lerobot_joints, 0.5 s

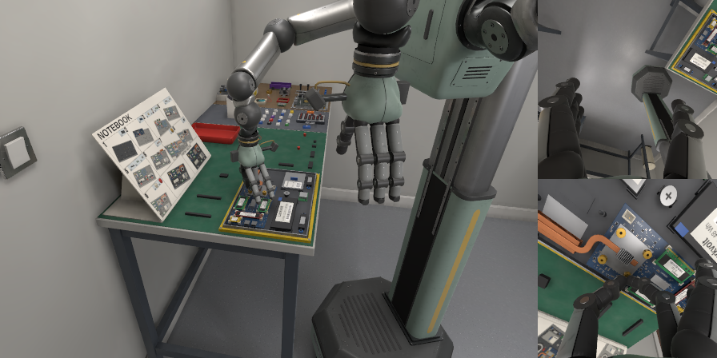R joints 73 21 -99 81 -73 -13 37, 523 -94 50, 0 0 -100, -37 93 0, 0, tips 0 -10 145, 23 94 136, 0 5 145, -23 93 136. L joints 150 65 -138 128 -84 22 -126, 397 362 359, 0 0 -100, 1 -100 0, 126, tips 0 76 145, 23 -74 147, 0 -74 147, -23 -74 147. Torso joints 888. Base. Camera 615 798 620, -14 -84 -52, -99 17 0
{"right_j1.pos": 72.9, "right_j2.pos": 20.6, "right_j3.pos": -98.7, "right_j4.pos": 80.7, "right_j5.pos": -72.8, "right_j6.pos": -13.4, "right_j7.pos": 37.3, "right_grip.pos": 0, "right_thumb_x.pos": 0.0, "right_thumb_y.pos": -9.8, "right_thumb_z.pos": 145.3, "right_index_x.pos": 23.0, "right_index_y.pos": 94.0, "right_index_z.pos": 135.9, "right_middle_x.pos": 0.0, "right_middle_y.pos": 5.3, "right_middle_z.pos": 145.4, "right_ring_x.pos": -23.0, "right_ring_y.pos": 93.4, "right_ring_z.pos": 136.1, "left_j1.pos": 150.2, "left_j2.pos": 65.2, "left_j3.pos": -138.4, "left_j4.pos": 127.9, "left_j5.pos": -83.8, "left_j6.pos": 22.1, "left_j7.pos": -125.8, "left_grip.pos": 100, "left_thumb_x.pos": 0.0, "left_thumb_y.pos": 75.7, "left_thumb_z.pos": 144.9, "left_index_x.pos": 23.0, "left_index_y.pos": -74.0, "left_index_z.pos": 146.6, "left_middle_x.pos": 0.0, "left_middle_y.pos": -74.0, "left_middle_z.pos": 146.6, "left_ring_x.pos": -23.0, "left_ring_y.pos": -74.0, "left_ring_z.pos": 146.6, "t1.pos": 888.3, "forward.pos": 0.0, "left.pos": 0.0, "turn_left.pos": 0.0}

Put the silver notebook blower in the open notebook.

{"right_j1.pos": 75.1, "right_j2.pos": 21.0, "right_j3.pos": -100.4, "right_j4.pos": 82.7, "right_j5.pos": -72.6, "right_j6.pos": -12.1, "right_j7.pos": 39.9, "right_grip.pos": 4, "right_thumb_x.pos": 0.0, "right_thumb_y.pos": -12.0, "right_thumb_z.pos": 145.3, "right_index_x.pos": 23.0, "right_index_y.pos": 102.5, "right_index_z.pos": 129.1, "right_middle_x.pos": 0.0, "right_middle_y.pos": 10.3, "right_middle_z.pos": 146.6, "right_ring_x.pos": -23.0, "right_ring_y.pos": 102.1, "right_ring_z.pos": 129.2, "left_j1.pos": 150.4, "left_j2.pos": 65.4, "left_j3.pos": -138.4, "left_j4.pos": 128.1, "left_j5.pos": -83.8, "left_j6.pos": 22.1, "left_j7.pos": -125.7, "left_grip.pos": 100, "left_thumb_x.pos": 0.0, "left_thumb_y.pos": 75.7, "left_thumb_z.pos": 144.9, "left_index_x.pos": 23.0, "left_index_y.pos": -74.0, "left_index_z.pos": 146.6, "left_middle_x.pos": 0.0, "left_middle_y.pos": -74.0, "left_middle_z.pos": 146.6, "left_ring_x.pos": -23.0, "left_ring_y.pos": -74.0, "left_ring_z.pos": 146.6, "t1.pos": 888.8, "forward.pos": 0.0, "left.pos": -0.1, "turn_left.pos": 0.0}
